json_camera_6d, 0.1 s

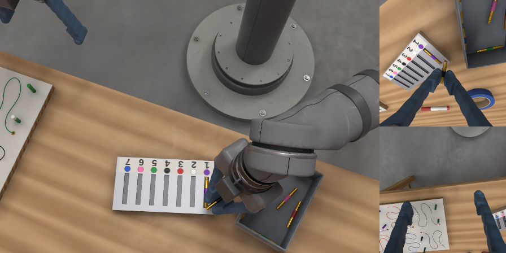R -258 -181 724, -1 29 96, 96 29 -7, 124. L 49 131 723, -26 43 86, 57 79 -22, 6. Camera 1618, 1 -29 -96
{"right": {"position": [-0.258, -0.181, 0.724], "rotation": [0.295, -0.914, 0.277, 0.955, 0.286, -0.075], "gripper": 0.124}, "left": {"position": [0.049, 0.131, 0.723], "rotation": [0.781, -0.431, 0.452, 0.566, 0.795, -0.219], "gripper": 0.006}}

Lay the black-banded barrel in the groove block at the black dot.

{"right": {"position": [-0.258, -0.181, 0.724], "rotation": [0.295, -0.914, 0.277, 0.955, 0.286, -0.076], "gripper": 0.124}, "left": {"position": [0.017, 0.125, 0.725], "rotation": [0.627, -0.587, 0.512, 0.743, 0.649, -0.166], "gripper": 0.008}}
